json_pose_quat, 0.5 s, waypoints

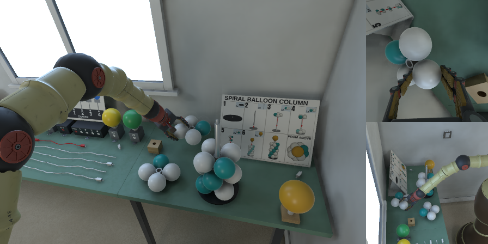R 814 300 105, 57 1 -82, -78 31 -54, 78. Camera 192 -329 822, 57 56 -60, 63 -77 -10
{"arm": {"position": [0.814, 0.300, 0.105], "rotation": [0.245, -0.560, 0.772, -0.173], "gripper": 0.078}}

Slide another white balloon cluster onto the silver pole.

{"arm": {"position": [0.736, 0.246, 0.269], "rotation": [0.240, -0.492, 0.812, -0.204], "gripper": 0.070}}
